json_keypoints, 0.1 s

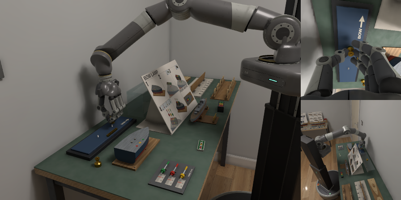R 638 -357 876, -5 5 -100, -71 70 7, 9, tips 0 -18 176, 30 10 177, 0 14 179, -30 10 177. Base. Camera 820 664 1334, -33 -88 -35, -93 36 -2
{"arm": {"points": [644.4, -362.7, 995.8, 648.4, -367.2, 875.1, 628.0, -347.1, 877.1], "thumb": [0.0, -17.8, 176.0], "index": [30.3, 10.2, 177.4], "middle": [0.0, 14.2, 178.9], "ring": [-30.3, 10.2, 177.4]}, "base": [0.0, 0.0, 0.000]}

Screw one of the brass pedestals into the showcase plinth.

{"arm": {"points": [645.6, -360.8, 985.6, 646.5, -362.3, 865.2, 632.2, -348.3, 866.6], "thumb": [0.0, -12.8, 174.0], "index": [30.3, 9.7, 177.3], "middle": [0.0, 8.2, 176.9], "ring": [-30.3, 9.2, 177.4]}, "base": [-0.2, 0.0, 0.000]}
